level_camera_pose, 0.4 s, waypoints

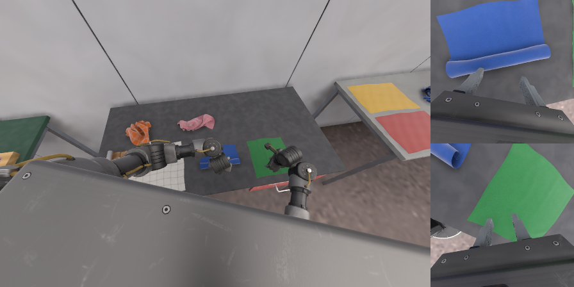R 302 750 308, -5 97 26, 58 -19 80, 40. L 32 769 291, 7 96 28, 96 1 -26, 78. Base. Head 12 60. Camera 1623, 0 87 50, 100 0 0
R575687327495597526558481580040 L508692323507596528596501474078 B500500500 E500500

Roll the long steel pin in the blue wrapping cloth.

R575688327495597525557482580040 L508693320498592538600502501085
